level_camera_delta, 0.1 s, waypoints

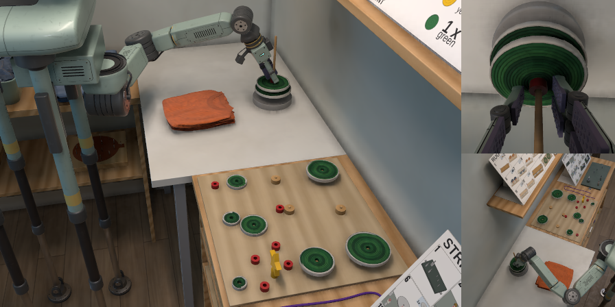R 148 821 1557, 45 88 12, -26 0 96, 34. Base. Camera 1728, 0 60 80, 100 0 0

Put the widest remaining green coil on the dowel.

R471485491 B500500500
